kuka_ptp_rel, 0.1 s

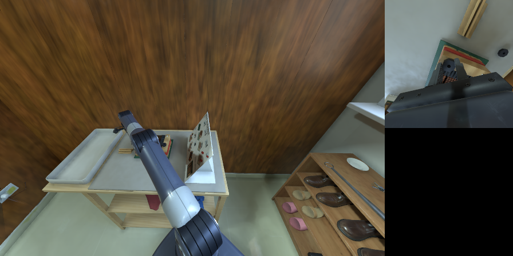R joints 10 77 16 0 87 90, 736 -113 927, 1 0 -100, 99 -16 1, 30. Torso joints 527. Base. Camera 1 90 1566, 54 -58 -61, -73 -68 0

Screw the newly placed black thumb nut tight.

GRIP(0.3)
